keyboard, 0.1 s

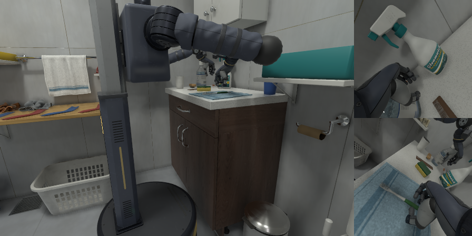R 248 99 1017, 1 100 0, -31 0 95, 14, tips 17 26 106, 17 67 108, 6 43 74, -10 40 66, -21 39 59. L 255 30 1413, 6 98 21, -94 13 -33, 30, tips 15 -24 124, 21 -69 125, 4 -69 125, -12 -70 122, -27 -72 109. Base. Camera 1000, -1 26 97, 100 3 0

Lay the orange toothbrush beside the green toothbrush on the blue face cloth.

R> a2 r5 s13 e1 L> x1
